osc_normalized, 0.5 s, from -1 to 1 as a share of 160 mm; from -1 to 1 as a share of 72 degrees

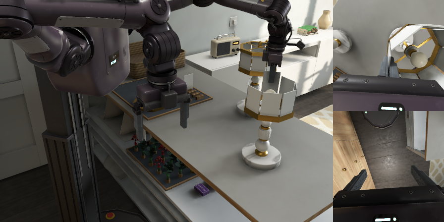R 383 -278 1161, 0 0 -100, 69 72 0, 110. L 626 346 1067, 0 0 -100, 6 -100 0, 2. Base. Camera 613 -943 1594, -27 83 -48, 95 31 -1

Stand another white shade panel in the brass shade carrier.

[0.000, 0.000, 0.000, 0.000, 0.000, 0.000, -1.00, -0.001, 0.003, -0.073, 0.000, 0.000, 0.000, 1.00, 0.000, 0.000, 0.000]
